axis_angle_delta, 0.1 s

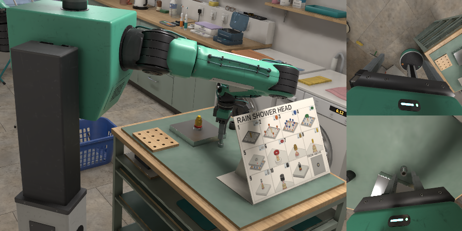R 499 -428 73, 0 0 -100, -100 5 0, 39. L 610 293 406, 0 0 -100, 0 -100 0, 110. Base. Camera -1070 -595 837, 89 22 -41, 27 -96 7

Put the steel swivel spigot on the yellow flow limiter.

right position: 0.0 0.0 -2.3
left position: 0.0 0.0 0.0
base: 0.0 0.0 0.0
